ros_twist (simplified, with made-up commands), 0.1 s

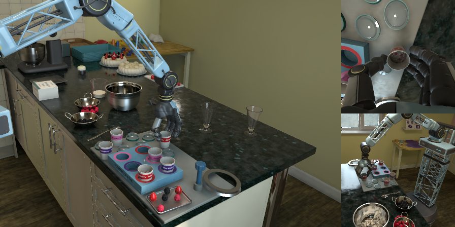R 841 -178 75, 4 -1 -100, 100 -9 4, 54, tips 0 -39 176, 30 37 178, 0 38 178, -30 37 178. Camera -228 -998 782, 73 55 -41, 61 -79 5

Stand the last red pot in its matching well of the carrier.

twist: {linear: {x: 0.000, y: 0.000, z: 0.000}, angular: {x: 0.00, y: 0.00, z: 0.00}}
gripper: {position: 0.038}
thumb: {thumb_x: 0.000, thumb_y: 0.023, thumb_z: -0.007}
index: {index_x: 0.000, index_y: -0.011, index_z: 0.000}
middle: {middle_x: 0.000, middle_y: -0.013, middle_z: -0.002}
ring: {ring_x: 0.000, ring_y: -0.012, ring_z: 0.000}
